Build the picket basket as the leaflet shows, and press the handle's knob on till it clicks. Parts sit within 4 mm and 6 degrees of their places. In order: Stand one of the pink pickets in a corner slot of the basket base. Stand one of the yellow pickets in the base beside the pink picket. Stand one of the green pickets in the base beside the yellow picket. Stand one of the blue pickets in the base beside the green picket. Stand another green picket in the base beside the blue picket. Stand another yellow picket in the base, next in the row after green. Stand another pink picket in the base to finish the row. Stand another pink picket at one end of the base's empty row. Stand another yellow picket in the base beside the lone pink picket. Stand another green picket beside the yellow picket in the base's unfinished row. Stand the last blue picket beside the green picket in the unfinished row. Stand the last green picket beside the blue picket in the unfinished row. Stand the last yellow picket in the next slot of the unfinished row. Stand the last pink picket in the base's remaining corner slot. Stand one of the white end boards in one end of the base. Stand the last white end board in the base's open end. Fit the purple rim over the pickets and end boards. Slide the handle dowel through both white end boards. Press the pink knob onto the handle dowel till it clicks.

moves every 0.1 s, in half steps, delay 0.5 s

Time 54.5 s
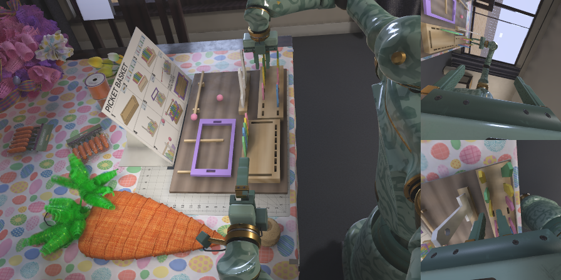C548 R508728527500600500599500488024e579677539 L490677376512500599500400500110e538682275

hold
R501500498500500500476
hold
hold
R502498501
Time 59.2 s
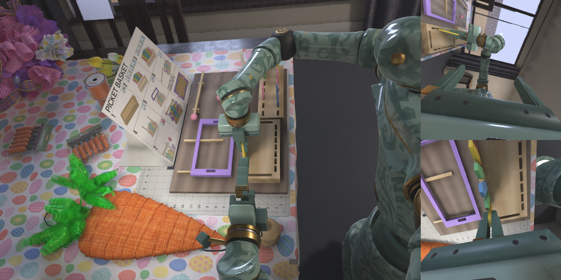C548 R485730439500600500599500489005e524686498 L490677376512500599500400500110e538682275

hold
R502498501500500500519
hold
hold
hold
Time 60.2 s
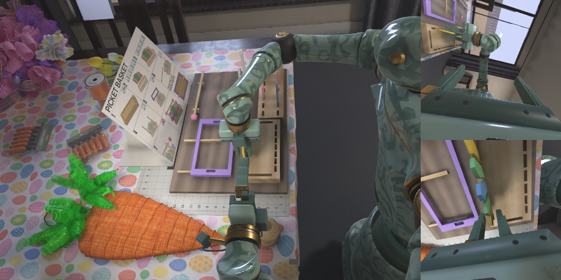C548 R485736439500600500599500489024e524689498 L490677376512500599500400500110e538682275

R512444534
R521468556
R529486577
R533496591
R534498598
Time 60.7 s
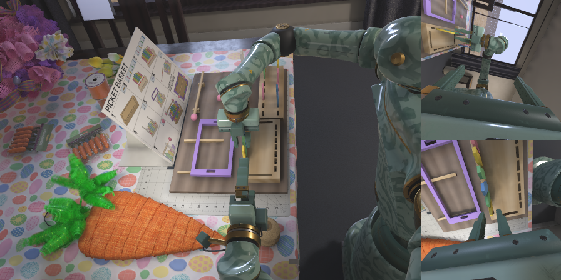C548 R485723440500600500599500489024e524682499 L490677376512500599500400500110e538682275

R534498598
R534500598e570502562
R534500600
R532500599
R530498599
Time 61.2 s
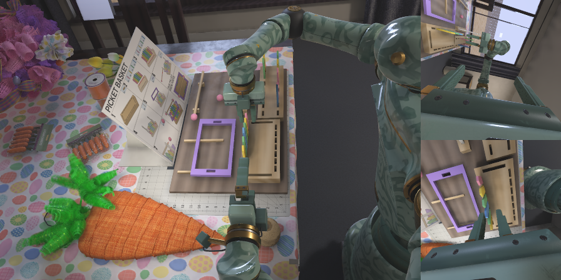C548 R492717459500600500599500489024e533677513 L490677376512500599500400500110e538682275

R528498598
R524502597
R519512582
R514524564
R509536537500502500500
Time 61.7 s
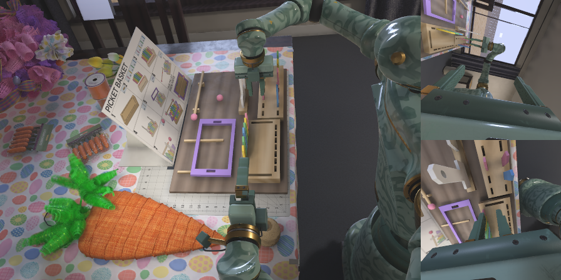C548 R501717486500600500599500489024e553677530 L490677376512500599500400500110e538682275

R505540516
R501526504
hold
hold
hold
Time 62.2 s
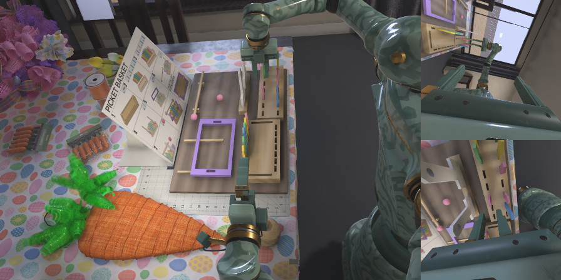C548 R506721508500600500599500489024e570677537 L490677376512500599500400500110e538682275

hold
R500524500
R501548498
R501552498
R500542500
R500524500
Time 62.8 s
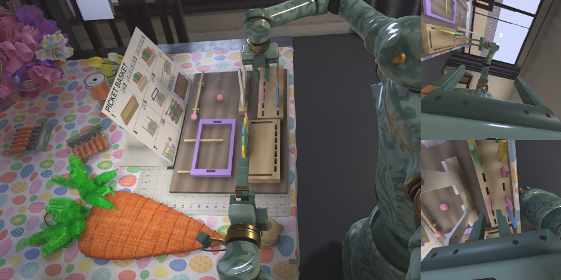C548 R506725509500600500599500488024e572678538 L490677376512500599500400500110e538682275

hold
hold
R502498501500498500476
hold
hold
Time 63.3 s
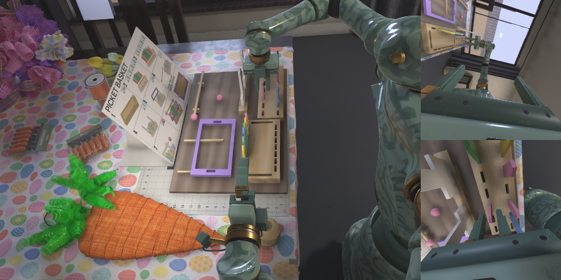C548 R506736509500600500599500488024e572682538 L490677376512500599500400500110e538682275

hold
hold
hold
hold
hold
hold
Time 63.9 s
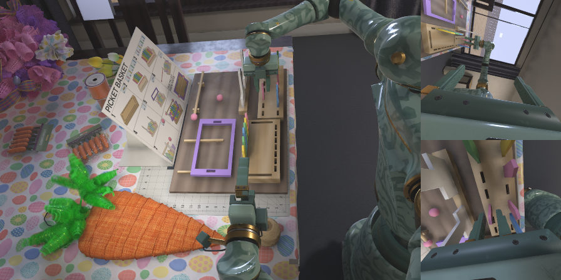C548 R506737509500600500599500489024e572682537 L490677376512500599500400500110e538682275

hold
R501476498
R501452498
R502430501
R500414500
R500402494
R499402485
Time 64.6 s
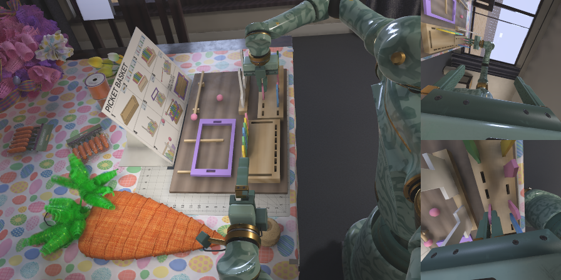C548 R506737509500600500599500489005e572682538 L490677376512500599500400500110e538682275

R494422466
R489446446
R482470422
R479490404502502501500
R478498397
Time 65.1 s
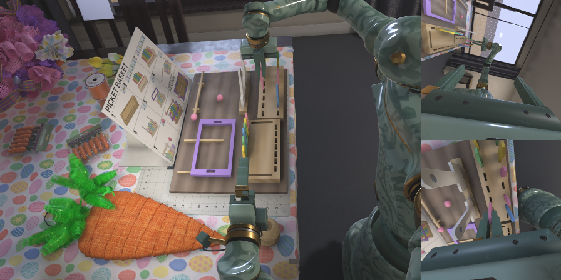C548 R506717508500600499599500489005e570676537 L490677376512500599500400500110e538682275

R476500397
R473500398
R472500400
R471500399
R471500399e433506431
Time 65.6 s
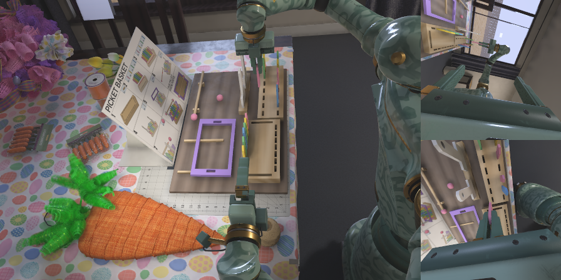C548 R502704491500600501599500488005e557671532 L490677376512500599500400500110e538682275

R471500397e435508423
R471500399
R472506402497498501500
R474516409
R479536432
